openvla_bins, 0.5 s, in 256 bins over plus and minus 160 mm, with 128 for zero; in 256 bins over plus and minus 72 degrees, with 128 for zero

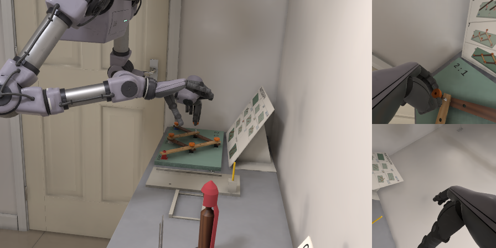R 23 -47 1250, 66 71 23, 68 -70 20, 96, tips 15 -12 123, 26 105 124, 5 106 125, -16 106 122, -40 102 103. L 46 -12 1948, -7 95 32, -12 31 -94, 19, tips 16 -29 124, 22 -64 125, 5 -62 125, -12 -43 56, -28 -40 51. Base. Camera 690, 6 -95 -31

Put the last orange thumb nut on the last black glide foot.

128 128 128 128 128 128 255 128 128 128 128 128 128 128 128 128 128 128 128 128 128 128 130 144 129 127 128 128 12 128 128 128 128 128 128 128 128 128 128 128 128 128 128 128 128 128 128
